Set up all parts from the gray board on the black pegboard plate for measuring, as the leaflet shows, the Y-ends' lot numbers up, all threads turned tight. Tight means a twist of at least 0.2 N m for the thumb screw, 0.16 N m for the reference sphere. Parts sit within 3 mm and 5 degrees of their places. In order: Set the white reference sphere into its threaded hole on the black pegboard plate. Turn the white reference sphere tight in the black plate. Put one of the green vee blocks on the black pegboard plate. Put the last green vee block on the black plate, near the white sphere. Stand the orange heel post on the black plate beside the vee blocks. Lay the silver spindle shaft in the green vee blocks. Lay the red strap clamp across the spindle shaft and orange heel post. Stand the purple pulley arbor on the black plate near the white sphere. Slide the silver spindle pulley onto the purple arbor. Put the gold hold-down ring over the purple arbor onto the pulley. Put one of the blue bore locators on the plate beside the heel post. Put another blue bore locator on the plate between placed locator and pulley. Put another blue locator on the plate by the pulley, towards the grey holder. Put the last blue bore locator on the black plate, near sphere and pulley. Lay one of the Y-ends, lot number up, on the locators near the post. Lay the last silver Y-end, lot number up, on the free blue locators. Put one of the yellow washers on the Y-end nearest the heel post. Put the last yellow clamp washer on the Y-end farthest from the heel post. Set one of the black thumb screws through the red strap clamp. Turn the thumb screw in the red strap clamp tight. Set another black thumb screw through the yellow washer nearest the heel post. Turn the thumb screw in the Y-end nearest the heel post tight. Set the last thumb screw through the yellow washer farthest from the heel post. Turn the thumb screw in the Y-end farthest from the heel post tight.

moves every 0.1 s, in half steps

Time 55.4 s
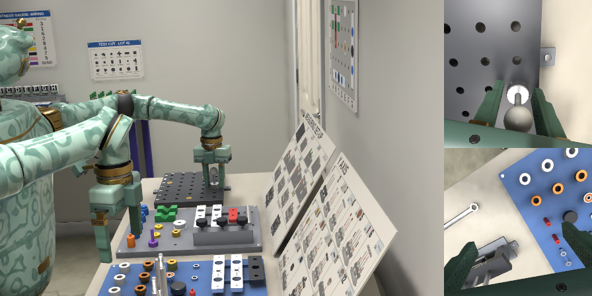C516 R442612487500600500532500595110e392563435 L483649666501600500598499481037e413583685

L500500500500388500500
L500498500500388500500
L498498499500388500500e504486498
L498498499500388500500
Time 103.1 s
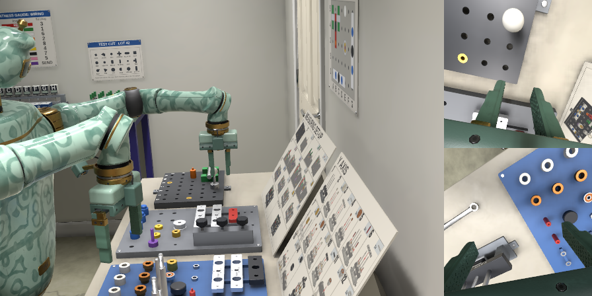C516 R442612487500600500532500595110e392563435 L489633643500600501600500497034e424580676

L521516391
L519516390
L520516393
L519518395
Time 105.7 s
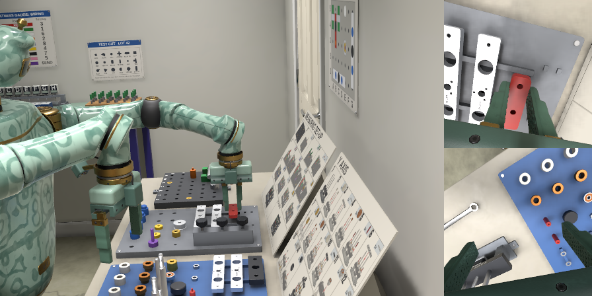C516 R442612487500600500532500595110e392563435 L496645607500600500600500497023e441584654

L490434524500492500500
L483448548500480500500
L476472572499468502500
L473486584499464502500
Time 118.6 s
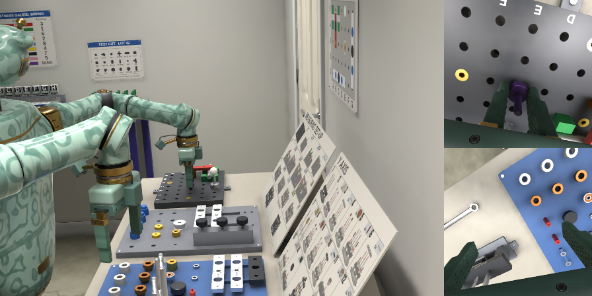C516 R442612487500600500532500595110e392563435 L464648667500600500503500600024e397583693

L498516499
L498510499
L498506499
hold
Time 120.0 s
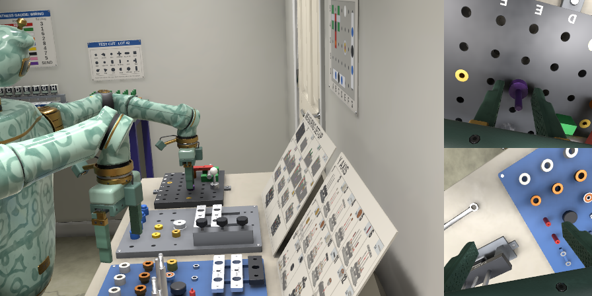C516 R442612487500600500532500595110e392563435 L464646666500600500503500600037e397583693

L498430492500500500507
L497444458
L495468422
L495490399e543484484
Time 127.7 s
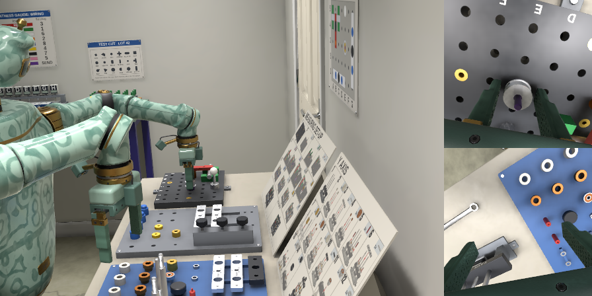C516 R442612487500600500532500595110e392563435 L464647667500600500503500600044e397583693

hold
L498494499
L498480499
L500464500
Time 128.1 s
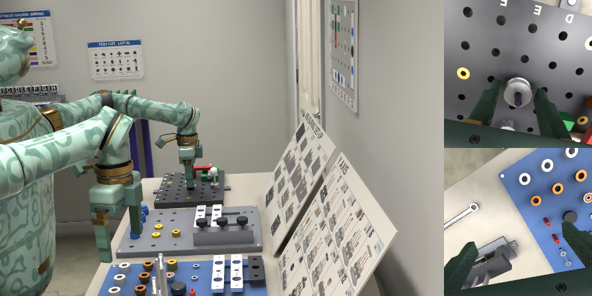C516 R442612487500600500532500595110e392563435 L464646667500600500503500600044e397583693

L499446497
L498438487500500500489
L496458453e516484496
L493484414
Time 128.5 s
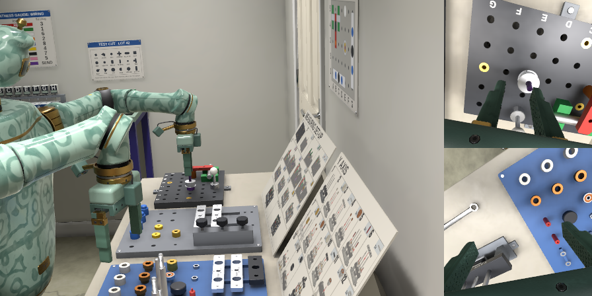C516 R442612487500600500532500595110e392563435 L464635660501600500503500600033e398581693

L492500393
L492506390
L493506388
L491508387
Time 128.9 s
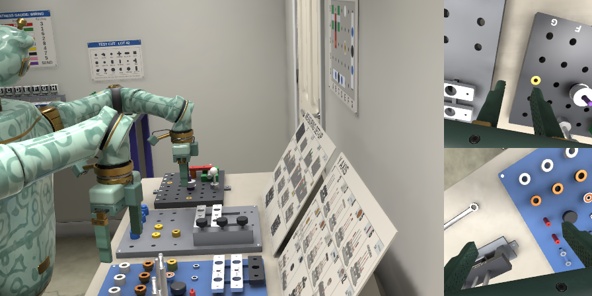C516 R442612487500600500532500595110e392563435 L462636636501600501503499600033e408579687

L491508387e565482458
L493508388
L493506388
L491506387
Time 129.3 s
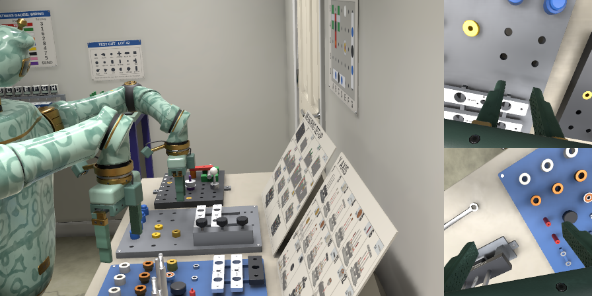C516 R442612487500600500532500595110e392563435 L460638612500600501503499600033e423575677

L493506388
L494508389498500499500
L493510391
L494512398
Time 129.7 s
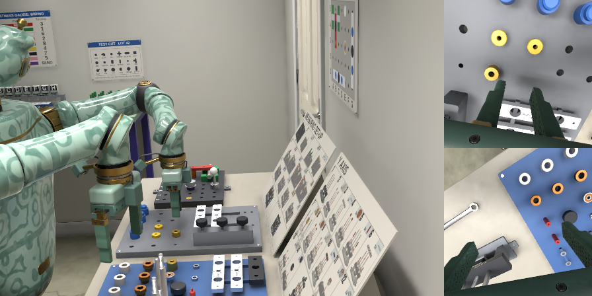C516 R442612487500600500532500595110e392563435 L459640592500600501503499600033e437573659

L495522427
L497530463
L500522488
hold
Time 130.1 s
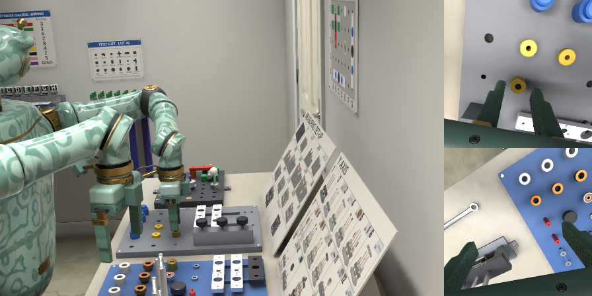C516 R442612487500600500532500595110e392563435 L458645581501600500503500600033e442575650

hold
hold
L499512502
L499524502
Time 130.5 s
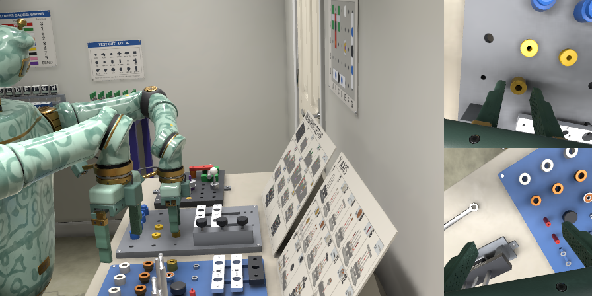C516 R442612487500600500532500595110e392563435 L458647581501600500503500600033e442576651

L499526502
L498520499
L498512499
hold
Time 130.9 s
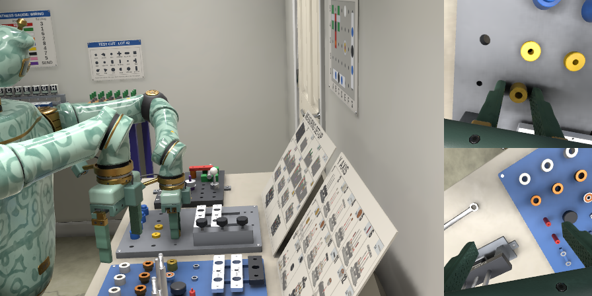C516 R442612487500600500532500595110e392563435 L458650581501600500503500600033e442579650

hold
L499498502500500500467
hold
hold
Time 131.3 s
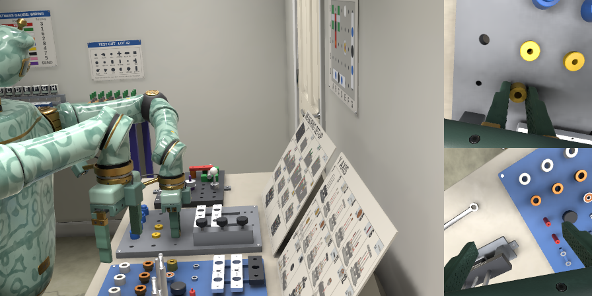C516 R442612487500600500532500595110e392563435 L458650581500600500503500600021e442579650

hold
hold
L500486500
L500470504
L500458523
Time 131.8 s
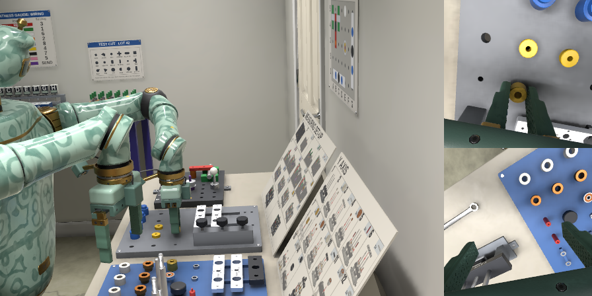C516 R442612487500600500532500595110e392563435 L458646582501600500503500600021e442577651

L502458548
L503468576
L503480595
L505486604
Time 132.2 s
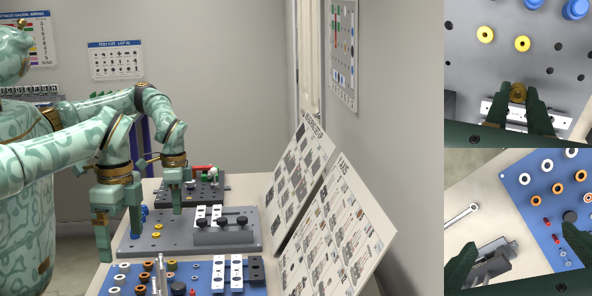C516 R442612487500600500532500595110e392563435 L459641596501600499503501600021e434574664

L505486604
L505486604
L505486604
L507486605
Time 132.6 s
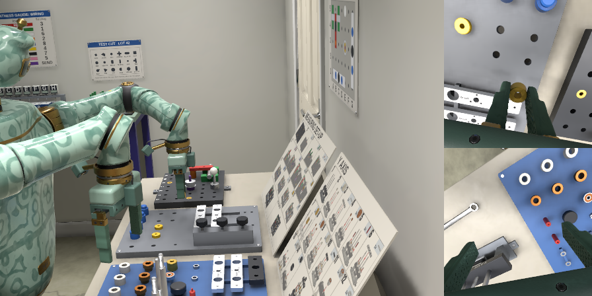C516 R442612487500600500532500595110e392563435 L461637621501600499503501600021e420576679

L507486605
L506488606
L505488604
L505486604
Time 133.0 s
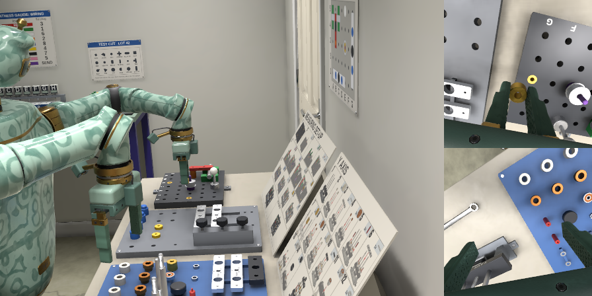C516 R442612487500600500532500595110e392563435 L462635644501600500503500600021e407578688

L507486605
L506490602
L506494595
L503510565
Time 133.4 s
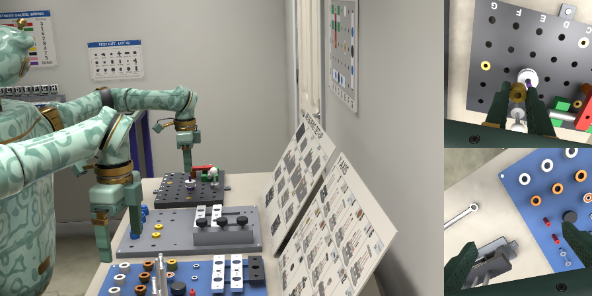C516 R442612487500600500532500595110e392563435 L464633662500600500503500600021e398581693

L502522532
L501518510
hold
hold
hold
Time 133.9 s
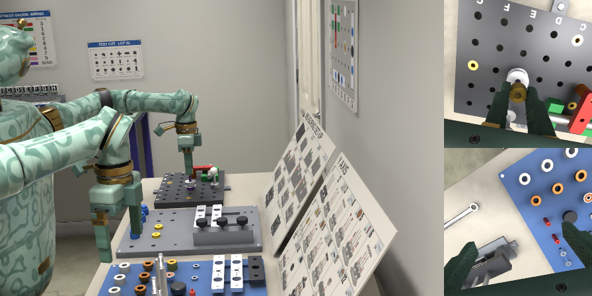C516 R442612487500600500532500595110e392563435 L464636667500600500503500600021e396581693

L500504500
L500508500
L498508499
L499504497
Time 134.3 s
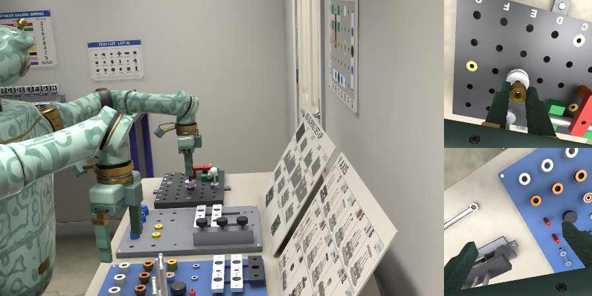C516 R442612487500600500532500595110e392563435 L464638667500600500503500600021e396582693

L500502500
hold
L498500503
L497500501
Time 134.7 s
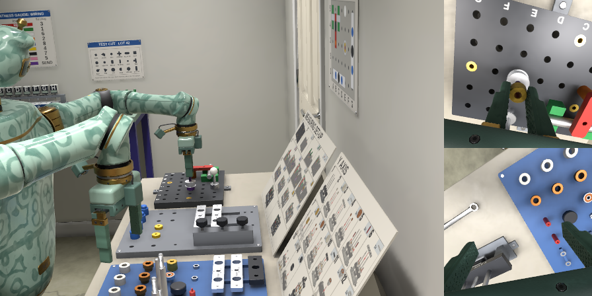C516 R442612487500600500532500595110e392563435 L464638667500600500503500600021e396582693

L498502499
L498504499
L500504500
L500504500
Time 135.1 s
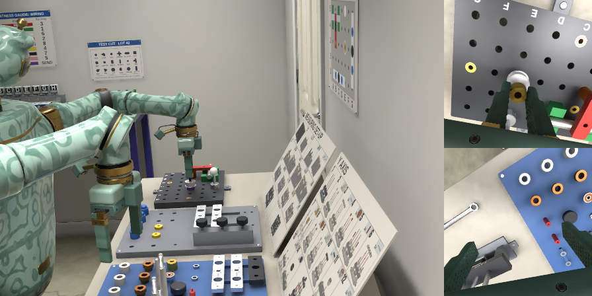C516 R442612487500600500532500595110e392563435 L464639667500600500503499600021e396582693

hold
hold
hold
L498506499
L498512499
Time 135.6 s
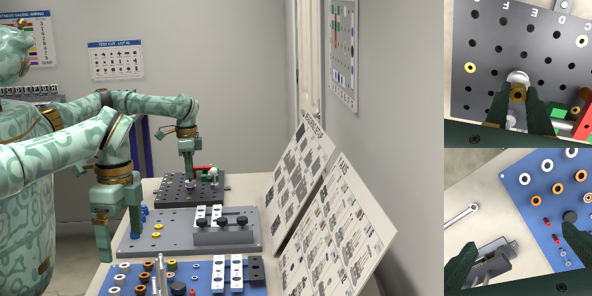C516 R442612487500600500532500595110e392563435 L464640667500600500503500600021e396582693

L500514500
L500512500
L499508502
L497504501500500500512
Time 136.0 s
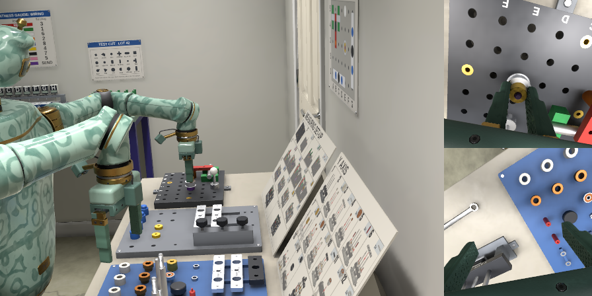C516 R442612487500600500532500595110e392563435 L464642667501600500503500600021e397582693

hold
hold
L500498500
L500494500
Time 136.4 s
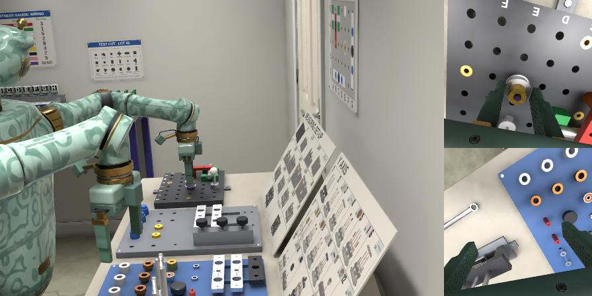C516 R442612487500600500532500595110e392563435 L464643667500600500503500600033e397582693

L500484500
L498470499500500500504
L496452495
L490446489
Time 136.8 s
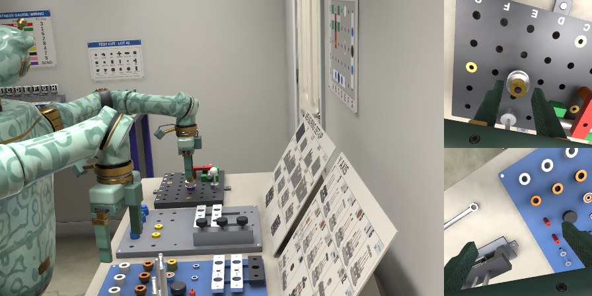C516 R442612487500600500532500595110e392563435 L464637666500600500503500600037e396582693

L473466463
L455492435
L444504419
L440508417
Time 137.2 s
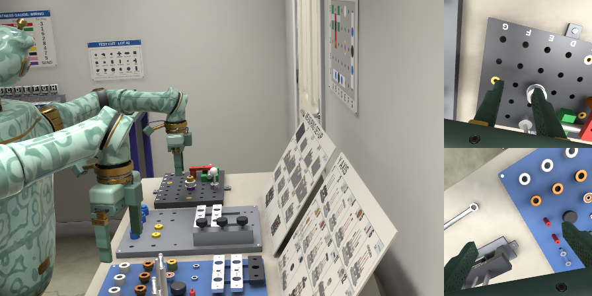C516 R442612487500600500532500595110e392563435 L456633655501600501503499600037e395581694

L440510417
L440510417
L441508416e522492495
L441510416e531484491
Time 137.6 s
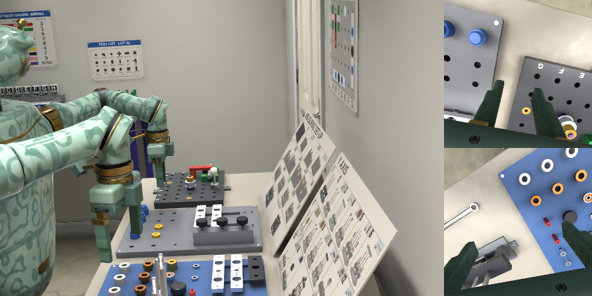C516 R442612487500600500532500595110e392563435 L443635637501600501503499600037e397581693

L442512421e538486483
L447516429
L464524451
L482528475
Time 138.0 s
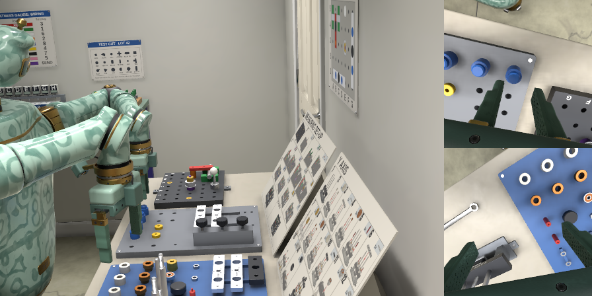C516 R442612487500600500532500595110e392563435 L433639623501600501503499600037e405579689

L493520491
hold
hold
hold
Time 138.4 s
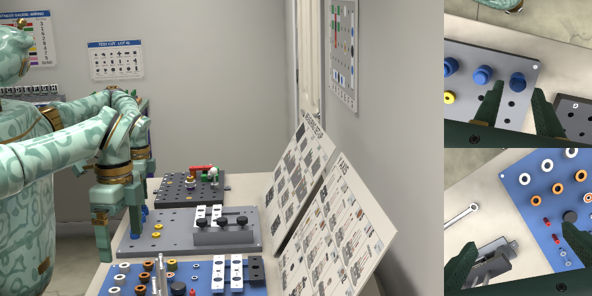C516 R442612487500600500532500595110e392563435 L433641622501600500503500600037e406580689

L500508500
L500518500
L500530500
L500534500
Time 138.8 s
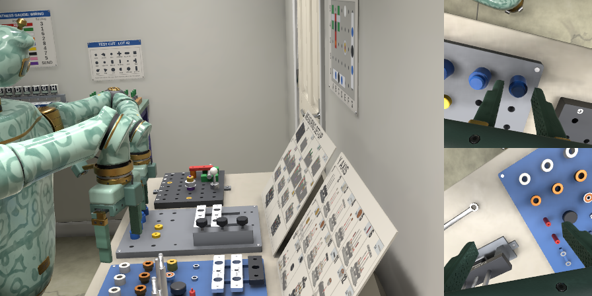C516 R442612487500600500532500595110e392563435 L433646622500600500503500600037e406581689

L500530500
L498520499
L500510500
hold
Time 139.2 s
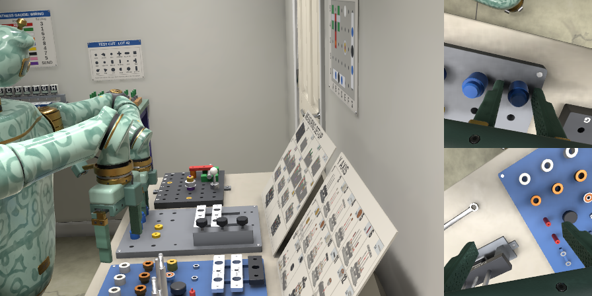C516 R442612487500600500532500595110e392563435 L433650622501600500503500600037e407583688

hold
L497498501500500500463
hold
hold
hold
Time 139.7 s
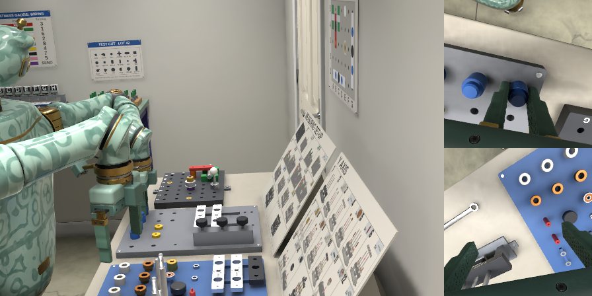C516 R442612487500600500532500595110e392563435 L433650622501600500503500600024e407583688

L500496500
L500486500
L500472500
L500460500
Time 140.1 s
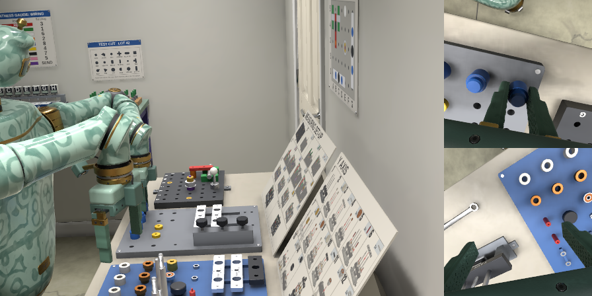C516 R442612487500600500532500595110e392563435 L433646622501600500503500600024e406582689

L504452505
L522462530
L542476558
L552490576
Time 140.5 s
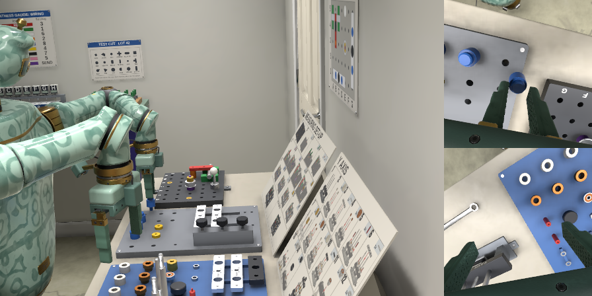C516 R442612487500600500532500595110e392563435 L439639630500600500503500600018e402580691

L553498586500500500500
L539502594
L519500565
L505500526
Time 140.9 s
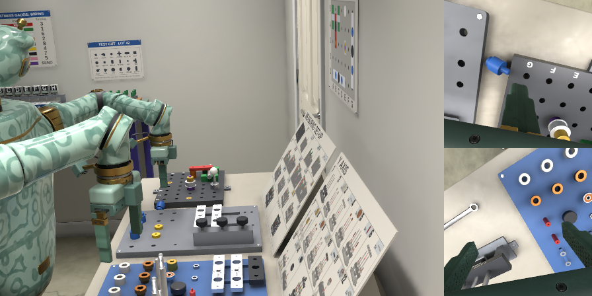C516 R442612487500600500532500595110e392563435 L446639645500600499503501600000e393582694

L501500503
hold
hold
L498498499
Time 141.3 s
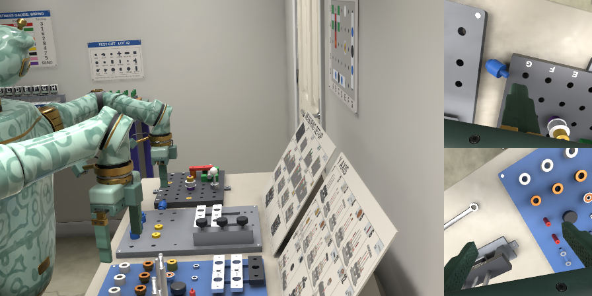C516 R442612487500600500532500595110e392563435 L446639645500600500503500600000e392582694

L498486496
L499476495500502500535
L500480493498514499500
L499492495499528497500
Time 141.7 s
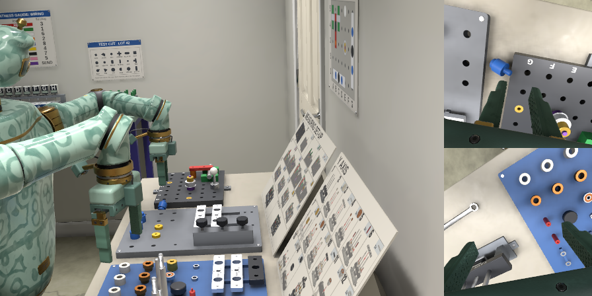C516 R442612487500600500532500595110e392563435 L446636644501600500510500599035e393582694

L498498496499536497500
L498498496499538497500
L500498496498538496500
L500500496498538496500
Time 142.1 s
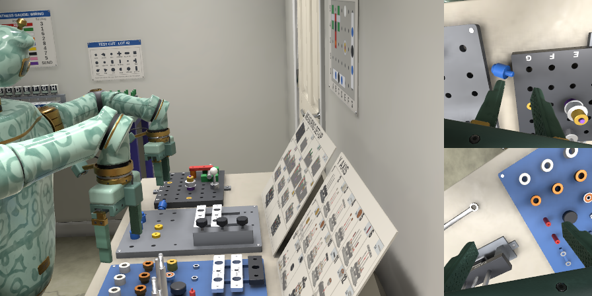C516 R442612487500600500532500595110e392563435 L446636643503600499534500594035e392582694

L499500497498538496500
L498500496498538496500
L498500496498538496500
L500498496499538497500
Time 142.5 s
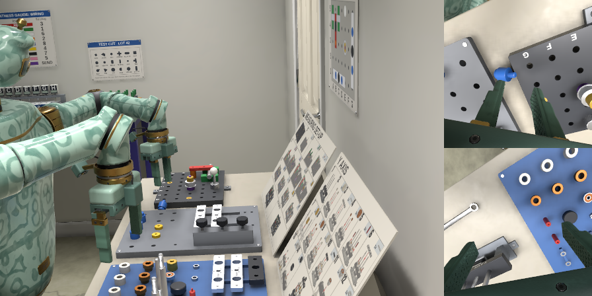C516 R442612487500600500532500595110e392563435 L446636643505600496562500578035e391582695

L500498496498538496500
L499500495498538496500
L498500496497538498500
L498500496497538498500
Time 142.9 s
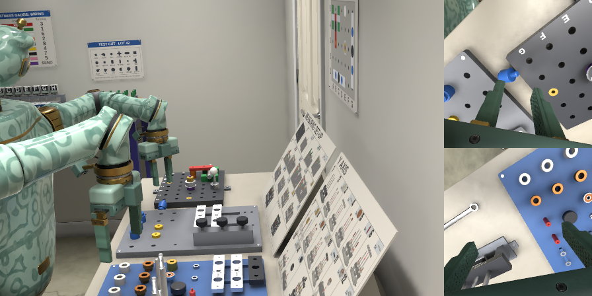C516 R442612487500600500532500595110e392563435 L446636642505600493582500558035e390583695

L498500496497538498500
L498500496497538498500
L498500496497538498500
L498500496497538498500
